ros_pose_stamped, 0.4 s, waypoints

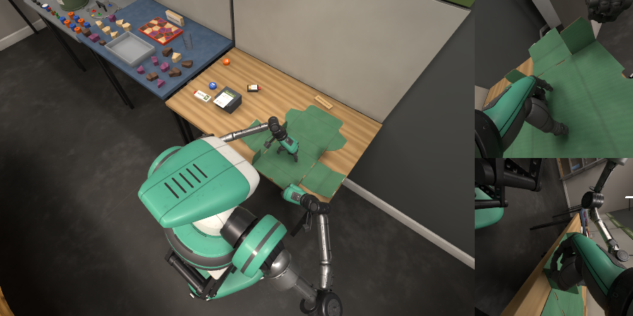R 374 -148 35, 45 22 -86, -34 94 6, 0, tips 17 40 106, 19 51 108, 6 44 69, -10 41 61, -21 40 56. L 543 -16 16, 0 0 -100, -18 98 0, 59, tips 15 4 124, 15 -98 126, 6 -44 74, -10 -40 66, -21 -39 59. Base. Camera -65 -253 1124, 34 34 -88, 65 -76 -4
right_pose: {position: {x: 0.3739, y: -0.1485, z: 0.0349}, orientation: {x: -0.158, y: 0.953, z: 0.071, w: 0.250}}
right_gripper: {position: 0.0000}
right_thumb: {thumb_x: 0.0174, thumb_y: 0.0396, thumb_z: 0.1065}
right_index: {index_x: 0.0192, index_y: 0.0508, index_z: 0.1078}
right_middle: {middle_x: 0.0062, middle_y: 0.0439, middle_z: 0.0691}
right_ring: {ring_x: -0.0096, ring_y: 0.0410, ring_z: 0.0612}
right_little: {little_x: -0.0212, little_y: 0.0399, little_z: 0.0557}
left_pose: {position: {x: 0.5427, y: -0.0164, z: 0.0157}, orientation: {x: -0.092, y: 0.996, z: -0.001, w: 0.001}}
left_gripper: {position: 0.0592}
left_thumb: {thumb_x: 0.0149, thumb_y: 0.0036, thumb_z: 0.1245}
left_index: {index_x: 0.0150, index_y: -0.0975, index_z: 0.1257}
left_middle: {middle_x: 0.0061, middle_y: -0.0436, middle_z: 0.0739}
left_ring: {ring_x: -0.0101, ring_y: -0.0398, ring_z: 0.0658}
left_little: {little_x: -0.0211, little_y: -0.0390, little_z: 0.0591}
base: {forward: 0.0000, left: 0.0000, turn_left: 0.000}

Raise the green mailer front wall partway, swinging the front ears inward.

right_pose: {position: {x: 0.3772, y: -0.1482, z: 0.0347}, orientation: {x: -0.158, y: 0.953, z: 0.071, w: 0.249}}
right_thumb: {thumb_x: 0.0176, thumb_y: 0.0421, thumb_z: 0.1051}
right_index: {index_x: 0.0194, index_y: 0.0488, index_z: 0.1070}
right_middle: {middle_x: 0.0061, middle_y: 0.0438, middle_z: 0.0691}
right_ring: {ring_x: -0.0096, ring_y: 0.0415, ring_z: 0.0609}
right_little: {little_x: -0.0210, little_y: 0.0400, little_z: 0.0560}
left_pose: {position: {x: 0.5430, y: -0.0145, z: 0.0055}, orientation: {x: -0.093, y: 0.996, z: -0.002, w: -0.001}}
left_gripper: {position: 0.0229}
left_thumb: {thumb_x: 0.0159, thumb_y: -0.0211, thumb_z: 0.1255}
left_index: {index_x: 0.0158, index_y: -0.0737, index_z: 0.1268}
left_middle: {middle_x: 0.0061, middle_y: -0.0437, middle_z: 0.0698}
left_ring: {ring_x: -0.0100, ring_y: -0.0401, ring_z: 0.0617}
left_little: {little_x: -0.0201, little_y: -0.0390, little_z: 0.0557}
base: {forward: 0.0000, left: 0.0001, turn_left: 0.000}
